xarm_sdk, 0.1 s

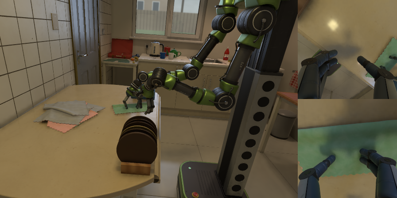R 656 -97 796, -1 0 -100, -92 -38 1, 59, tips 0 -38 146, 12 38 147, -12 38 147. L 549 164 906, 9 -11 -99, 66 -74 14, 48, tips 0 33 145, 12 -32 147, -12 -32 147. Base. Camera 490 1120 1342, 4 -93 -36, -100 -6 6
right.set_servo_cartesian([655.7, -96.8, 796.1, 179.5, 0.4, -67.4])
right.set_gripper_position(399)
right.move_thumb(0.0, -38.4, 145.5)
right.move_index(11.5, 38.1, 146.8)
right.move_middle(-11.5, 37.6, 146.7)
left.set_servo_cartesian([549.2, 163.7, 905.9, 172.1, 0.2, 41.7])
left.set_gripper_position(324)
left.move_thumb(0.0, 33.1, 145.2)
left.move_index(11.5, -32.3, 146.6)
left.move_middle(-11.5, -31.8, 146.8)
base.move(0.0, 0.0, 0.0)

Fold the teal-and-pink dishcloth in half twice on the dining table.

right.set_servo_cartesian([655.6, -96.9, 795.2, 179.6, 0.5, -67.4])
right.set_gripper_position(341)
right.move_thumb(0.0, -33.5, 145.5)
right.move_index(11.5, 33.2, 146.8)
right.move_middle(-11.5, 32.7, 146.6)
left.set_servo_cartesian([549.3, 163.6, 906.0, 172.2, 0.3, 41.7])
left.set_gripper_position(327)
left.move_thumb(0.0, 32.9, 145.2)
left.move_index(11.5, -32.4, 146.5)
left.move_middle(-11.5, -32.1, 146.8)
base.move(-0.1, 0.0, 0.0)
